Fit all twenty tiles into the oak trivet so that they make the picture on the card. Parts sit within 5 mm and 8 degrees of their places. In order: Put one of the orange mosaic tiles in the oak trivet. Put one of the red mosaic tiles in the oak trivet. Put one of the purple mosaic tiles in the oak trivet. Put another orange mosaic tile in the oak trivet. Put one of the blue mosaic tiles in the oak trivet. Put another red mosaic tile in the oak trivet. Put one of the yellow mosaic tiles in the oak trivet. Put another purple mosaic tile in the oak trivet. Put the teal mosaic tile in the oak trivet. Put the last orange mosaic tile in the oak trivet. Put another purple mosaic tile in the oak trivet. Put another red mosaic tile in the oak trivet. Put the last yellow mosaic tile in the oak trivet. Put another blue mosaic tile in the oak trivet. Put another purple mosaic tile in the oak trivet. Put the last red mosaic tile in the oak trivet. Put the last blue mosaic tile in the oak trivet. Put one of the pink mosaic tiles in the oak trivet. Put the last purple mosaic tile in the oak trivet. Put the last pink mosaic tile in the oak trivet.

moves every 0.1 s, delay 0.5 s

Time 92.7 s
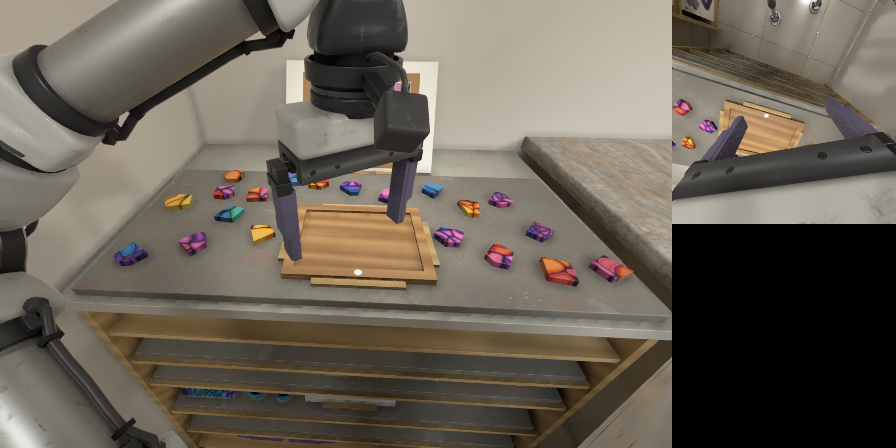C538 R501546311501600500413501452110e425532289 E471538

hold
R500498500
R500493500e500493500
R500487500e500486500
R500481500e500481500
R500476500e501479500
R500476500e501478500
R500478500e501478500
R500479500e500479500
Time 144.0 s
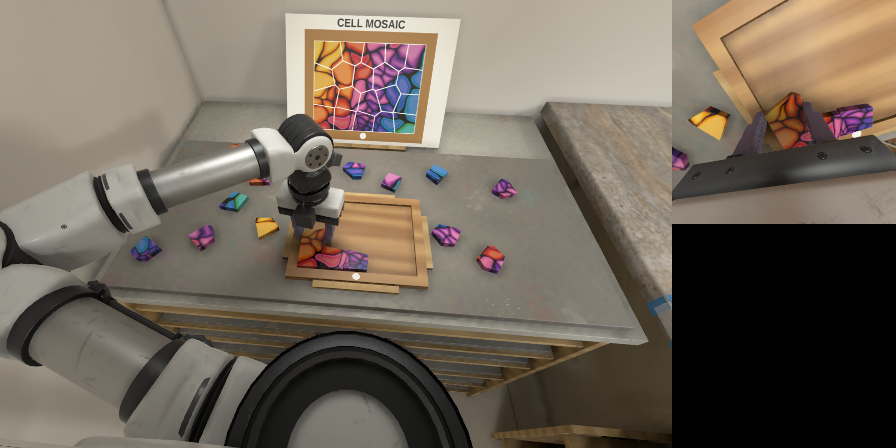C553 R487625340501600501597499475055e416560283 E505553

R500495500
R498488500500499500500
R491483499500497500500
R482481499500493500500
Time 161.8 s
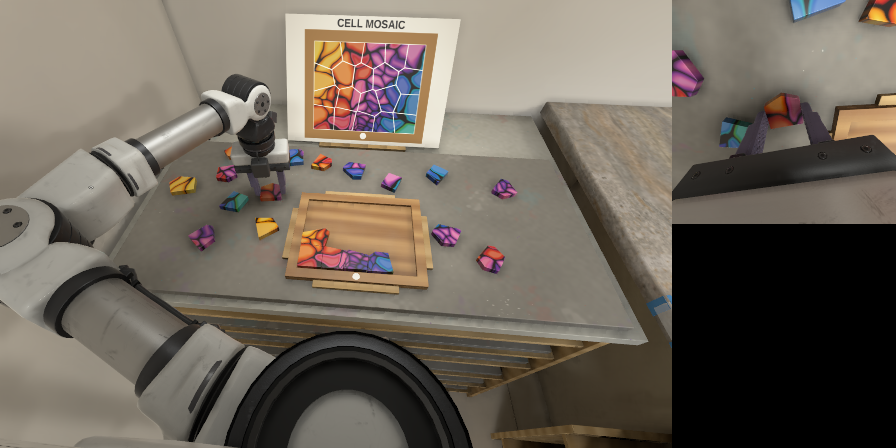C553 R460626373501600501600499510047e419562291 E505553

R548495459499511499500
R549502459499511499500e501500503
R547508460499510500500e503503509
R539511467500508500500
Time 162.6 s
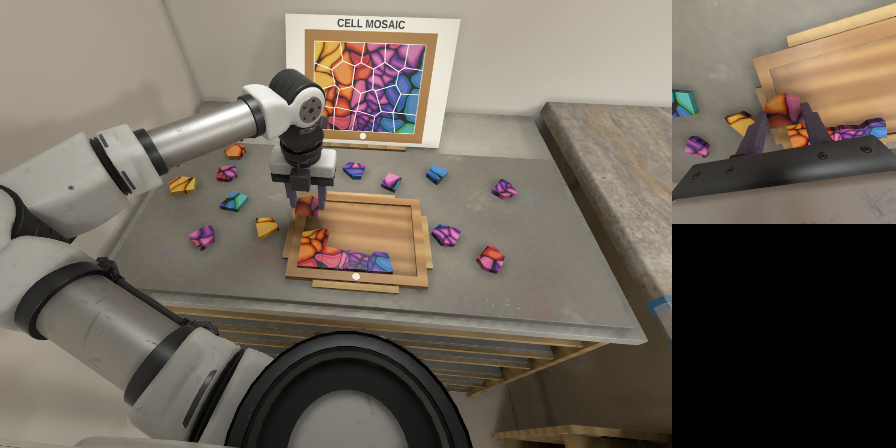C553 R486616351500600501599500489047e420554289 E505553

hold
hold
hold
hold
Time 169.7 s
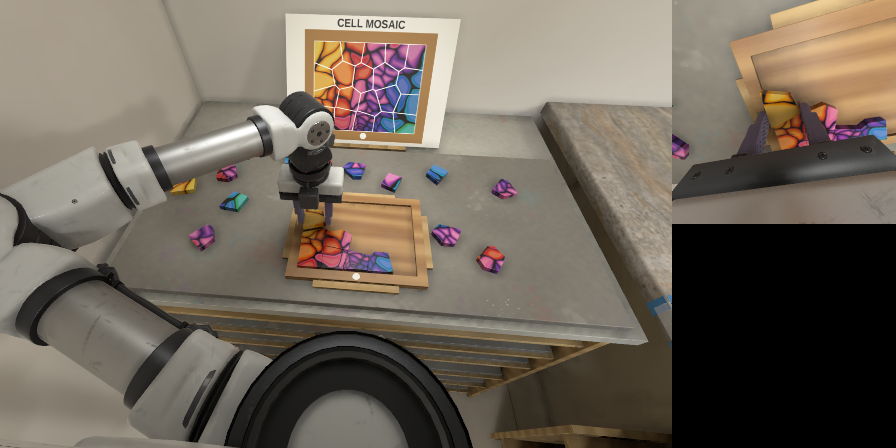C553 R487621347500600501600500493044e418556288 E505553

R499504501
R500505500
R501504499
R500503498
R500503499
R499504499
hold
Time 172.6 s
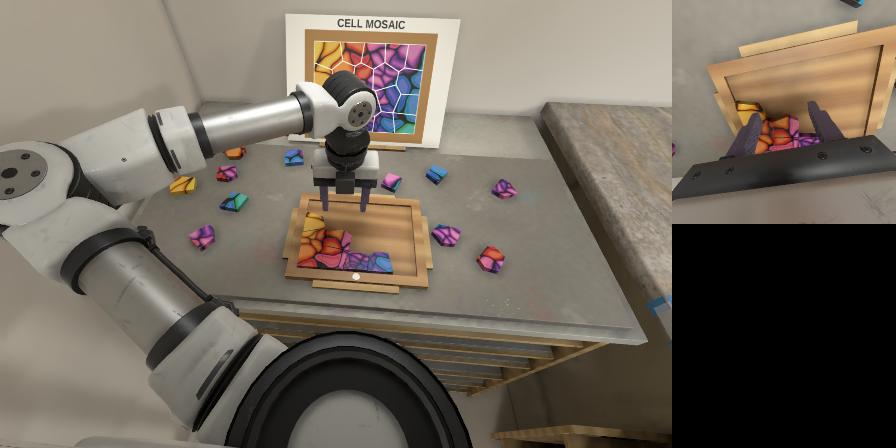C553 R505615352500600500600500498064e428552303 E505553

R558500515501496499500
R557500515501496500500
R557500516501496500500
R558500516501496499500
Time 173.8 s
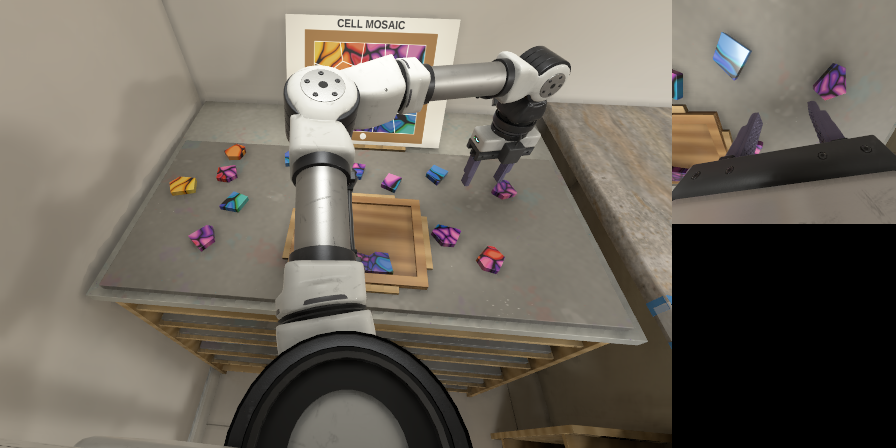C553 R581616371501600500599499517064e496554339 E505553

R500501500
hold
hold
hold
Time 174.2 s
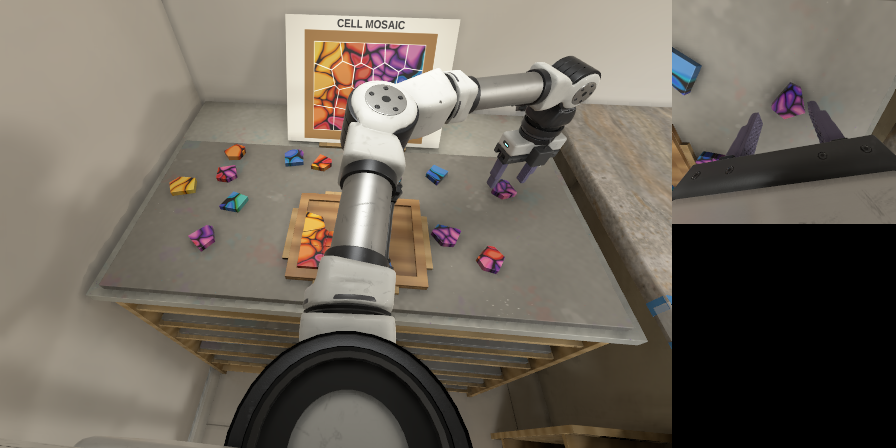C553 R596621375501600501598499521064e512559339 E505553

hold
hold
R500504500
R500508500
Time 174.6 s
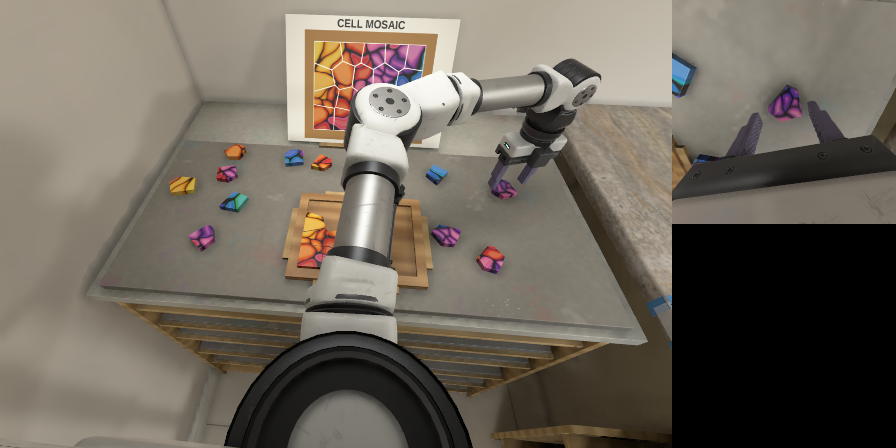C553 R596622376501600501598498521064e513559339 E505553

R501510500500499500500
R501510499
R500507499
R500504500500500500481
R500501501
R500500501
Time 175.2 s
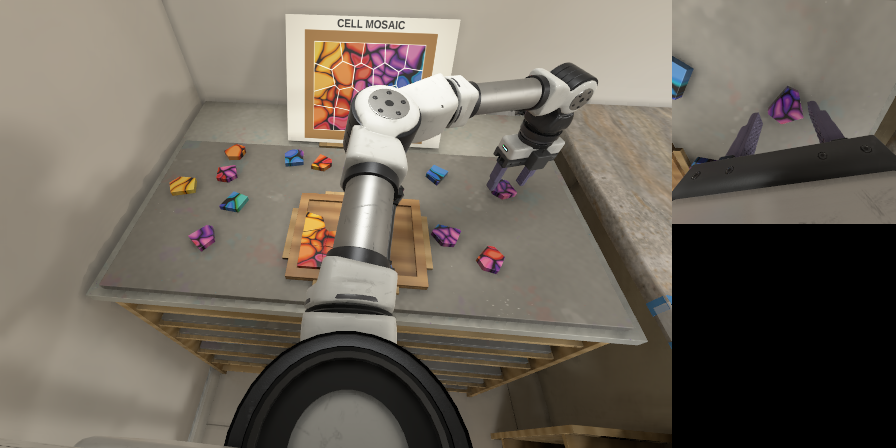C553 R596624376501600501598498521064e513560339 E505553

hold
hold
hold
R500495500500500500495
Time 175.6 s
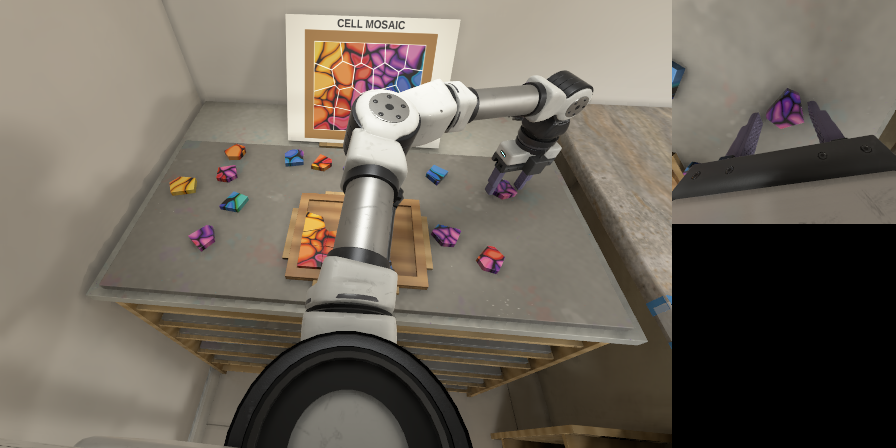C553 R597627375501600501598498522064e513562339 E505553

R499489499500501500500
R492483496500506501500
R483481492500512501500
R469481487500521500500
R456482481499530500500
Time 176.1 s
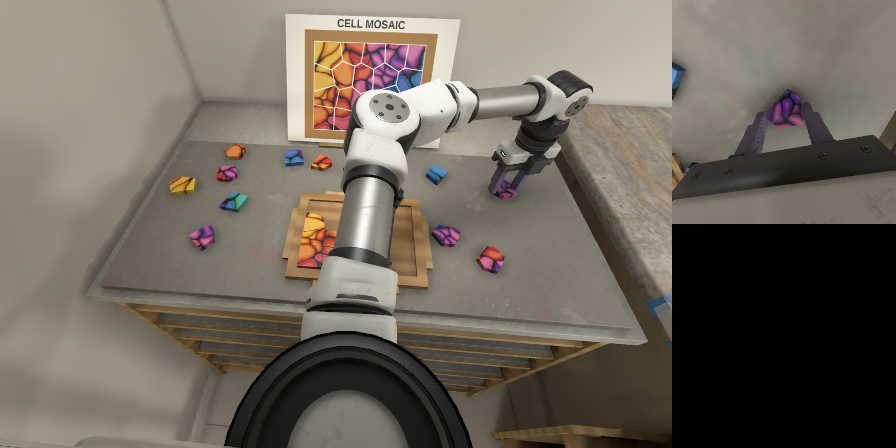C553 R597627376501600501598498522049e513562339 E505553

R447488476499537500500e440495497
R443494474499540501500e437500493
R442498473499542501500
R442499473499542501500
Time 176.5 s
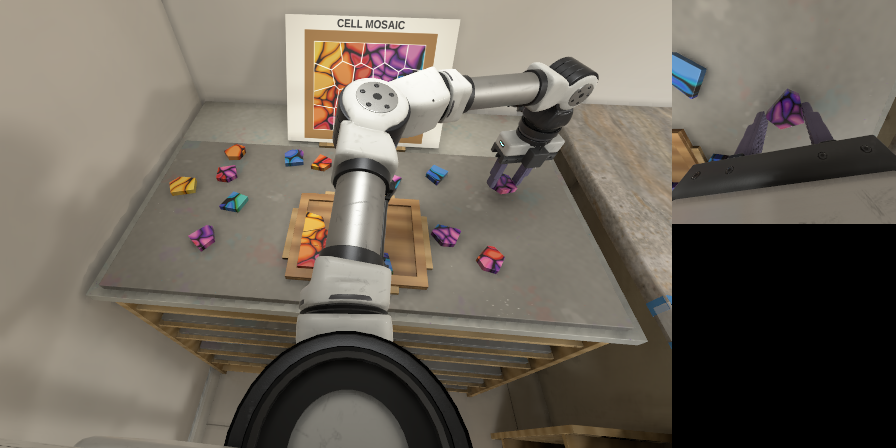C553 R591619373501600502600499509049e509558339 E505553

R441500473499542501500
R441501473499542500500
R441501473499542500500
R442501474499541501500
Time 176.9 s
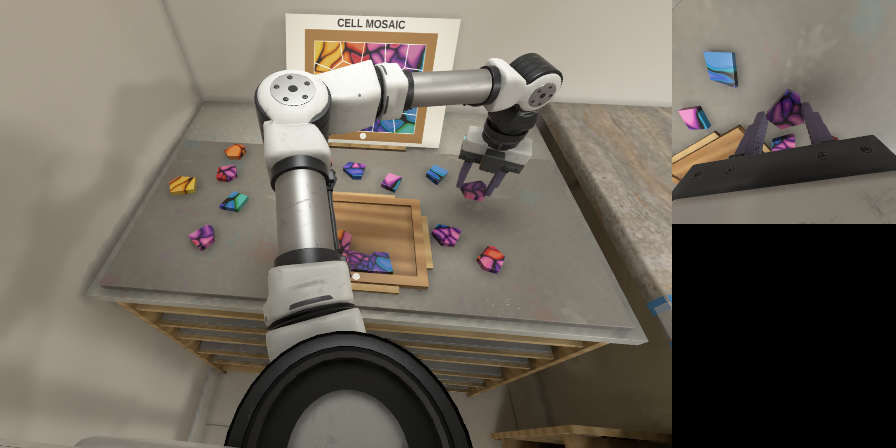C553 R569615363501600501589500455049e484554338 E505553

R443504474500541501500
R446509475500539501500
R455511479499532500500
R466511485499524500500
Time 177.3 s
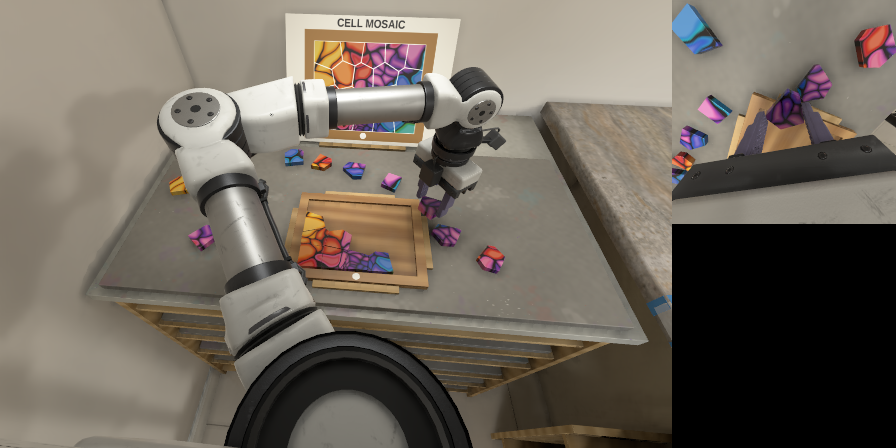C553 R543615351501600501545500411049e458556329 E505553

R479509491499515501500
R490506495499508501500
R497503498
hold
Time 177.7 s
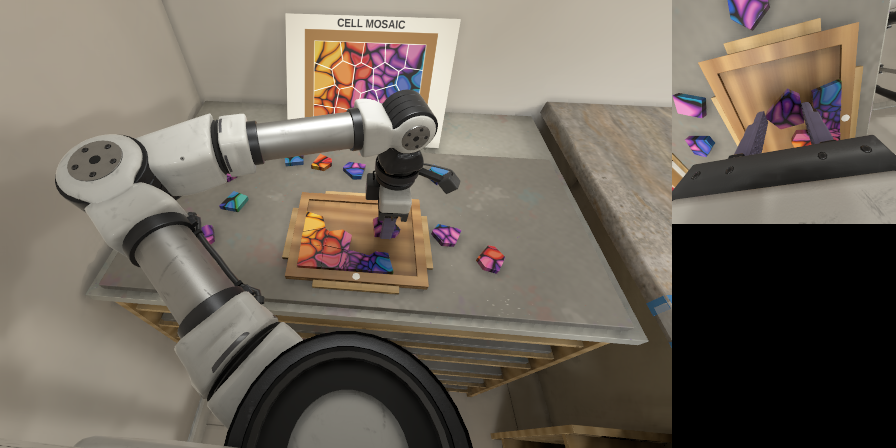C553 R518618339501600501484501401049e431562310 E505553

hold
hold
hold
hold
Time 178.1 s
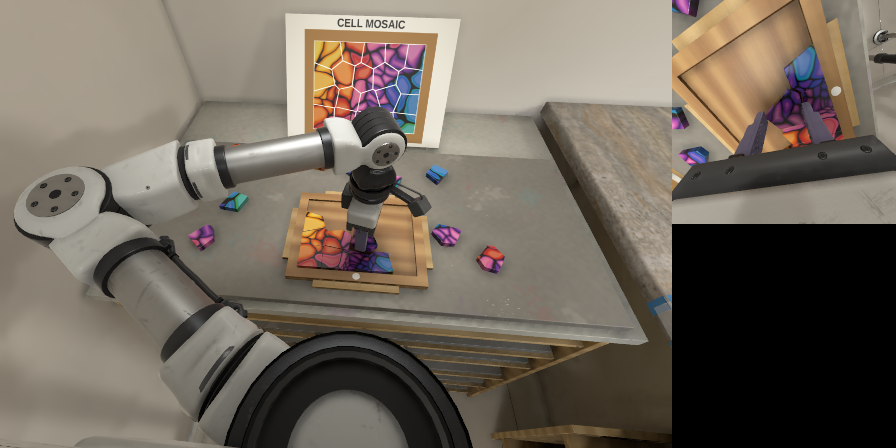C553 R512621337500600500469500405049e427564304 E505553

hold
R500501500
R500502501
R500503501
R500504500
R499505498
R498504496
R498503497
R499503499
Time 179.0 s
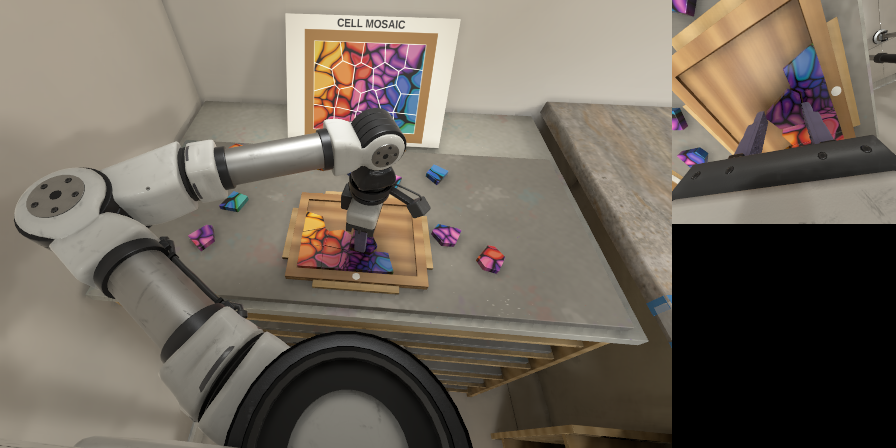C553 R512621337500600500469500405049e427564304 E505553

hold
R500501500500500500510
R500500500500500500503
hold
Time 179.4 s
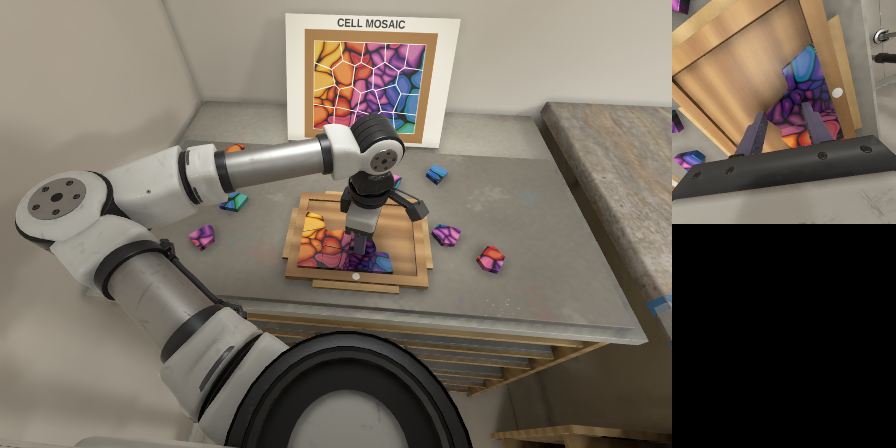C553 R511623336501600500469500405049e426565304 E505553

hold
hold
hold
hold
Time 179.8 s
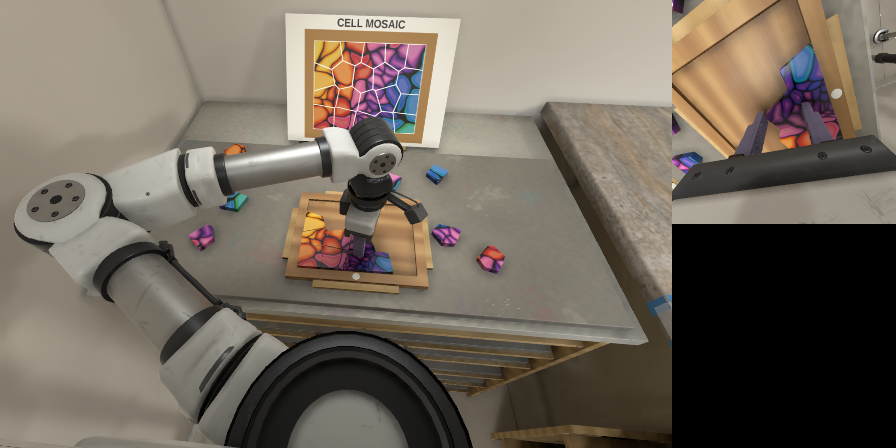C553 R511624336501600500469500405049e426566304 E505553

R500495500
R499489501500499500504e499498499
R492484503500495500500
R483482507500490500500
R469485513500482500500
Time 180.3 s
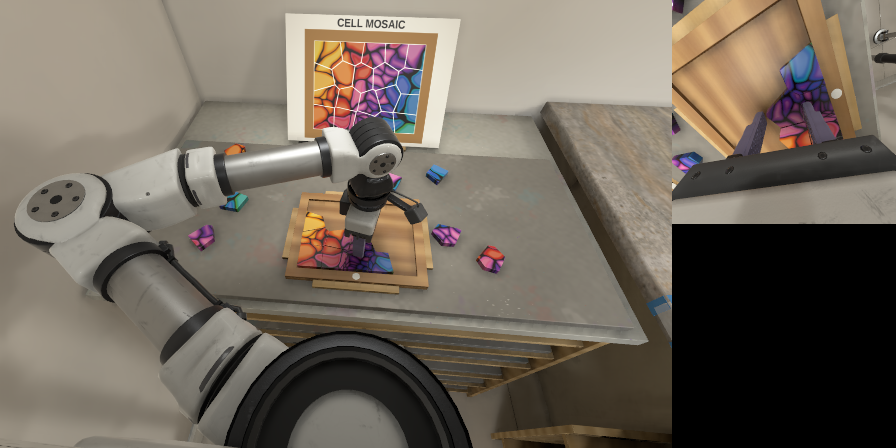C553 R511624336501600500469500405052e426566304 E505553

R458491518500475500500
R449496521500470500500
R444499523500467500500
R442500524500466500500
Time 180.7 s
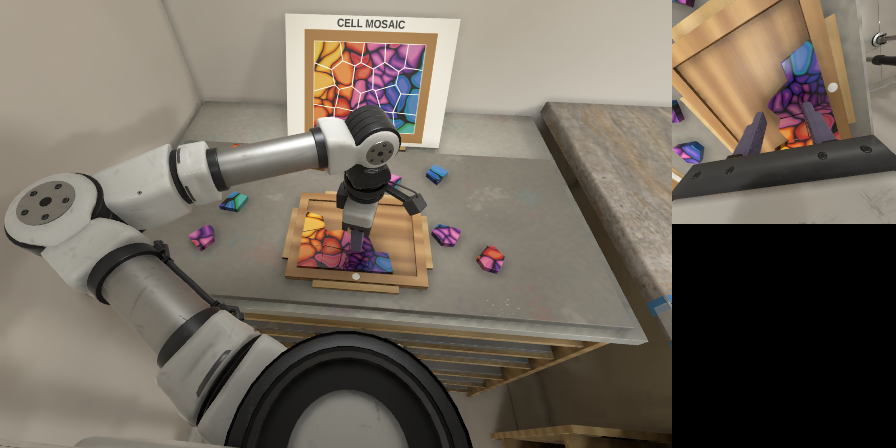C553 R509619337501600500474500403052e426565302 E505553

R443500524500466501500
R443500524500466501500
R443501524501467501500e495503487
R444507524501467501500e496506491
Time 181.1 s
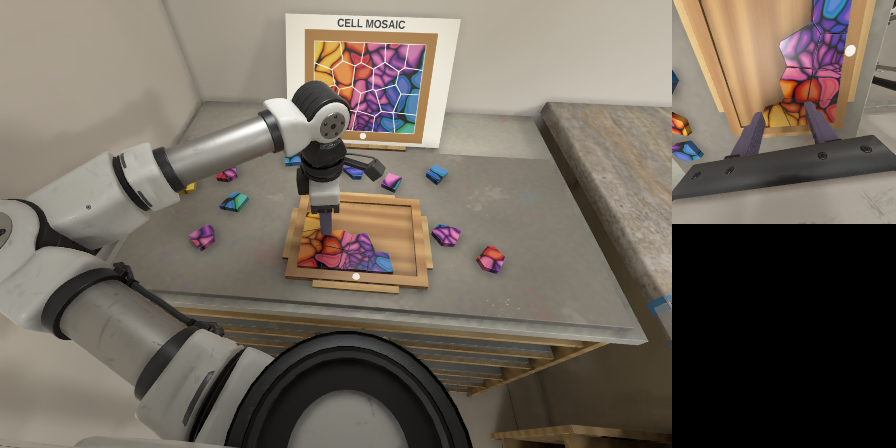C553 R490615345501600500513500401056e419562291 E505553

R447513523500469500500
R456514519500474500500
R468513514501481501500
R481509509501488501500
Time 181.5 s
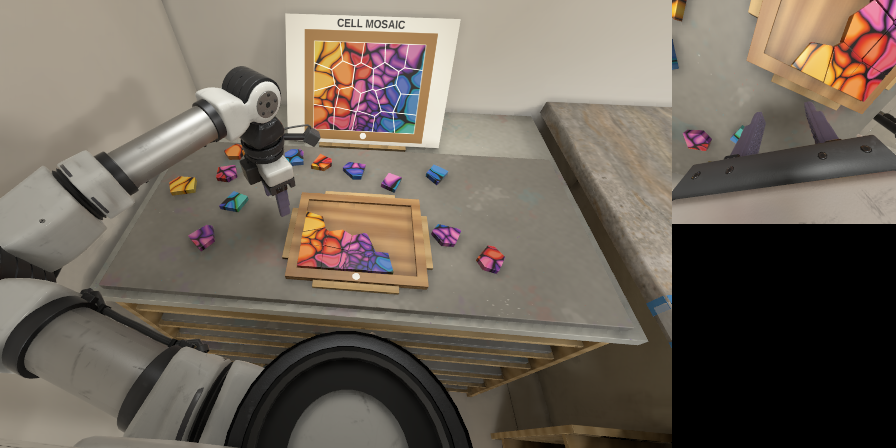C553 R464615355501600500560500420056e415561281 E505553

R490506505500494501500
hold
hold
hold
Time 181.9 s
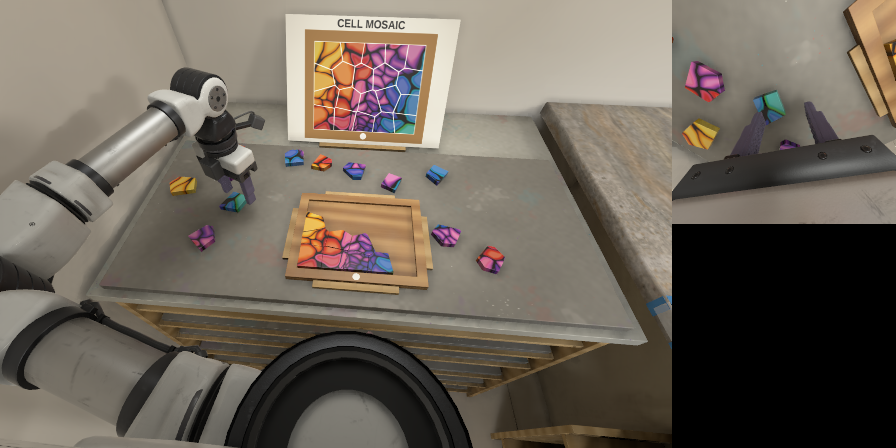C553 R442621365501600501589500455056e414565278 E505553

R500500500
hold
hold
hold
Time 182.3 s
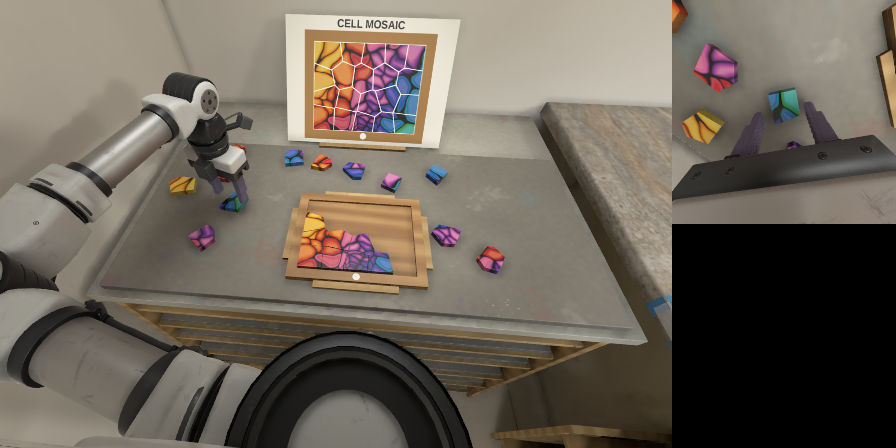C553 R439622366500600500592500460056e414566279 E505553

R500504500
R500508500
R500510500
R500510499
R500507499
R500504500501500500481
hold
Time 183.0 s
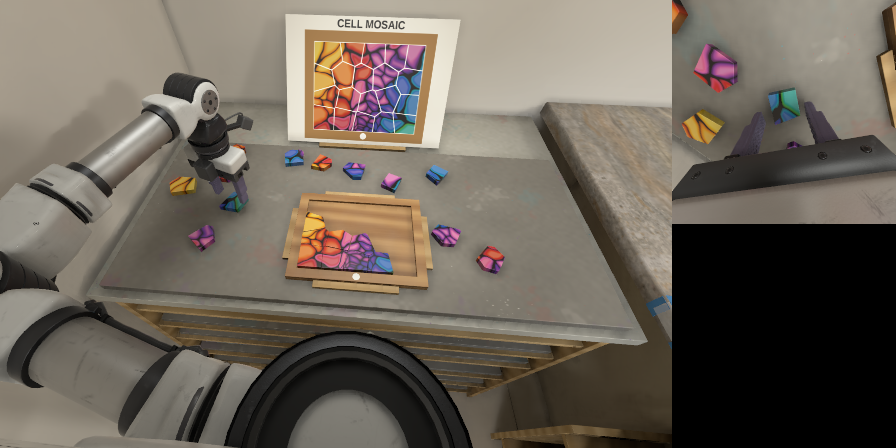C553 R439623366500600501592501460056e414566279 E505553

R500501501
hold
hold
hold
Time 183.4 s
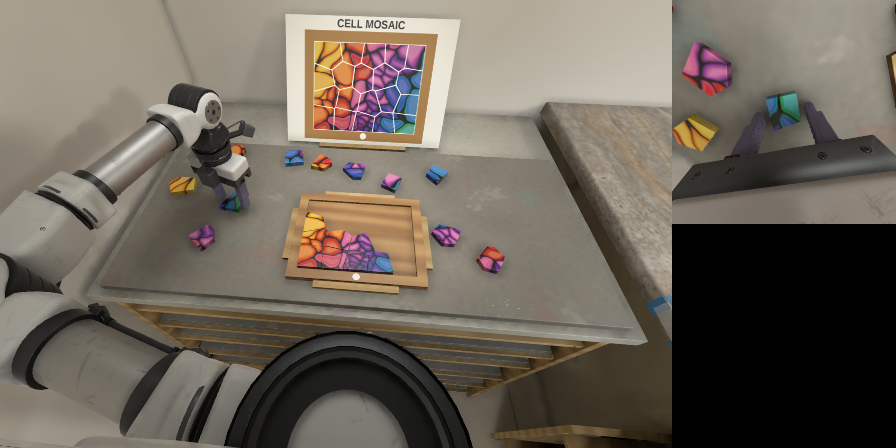C553 R439627366500600501591501460056e413568279 E505553

hold
R500500500500500500495
hold
hold
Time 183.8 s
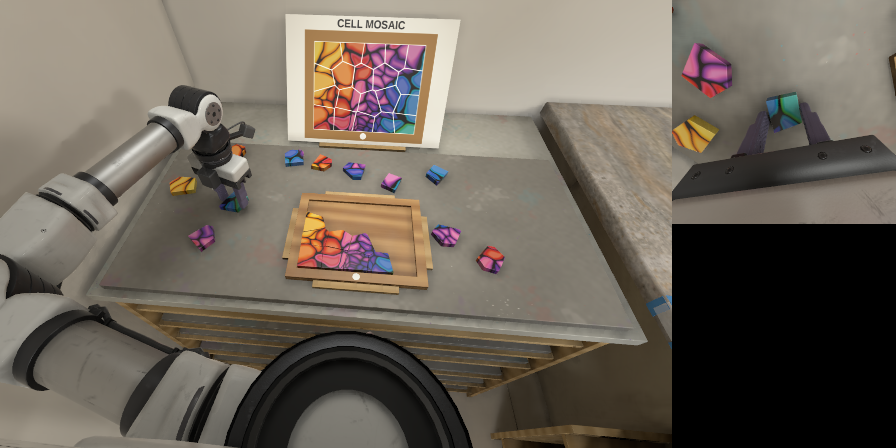C553 R439627366500600501591501460041e413568279 E505553

R500495500
R501489500
R507483497500503500500
R516481492499506500500
R528480486499511500500
R540482482500516500500
R549488478500519500500
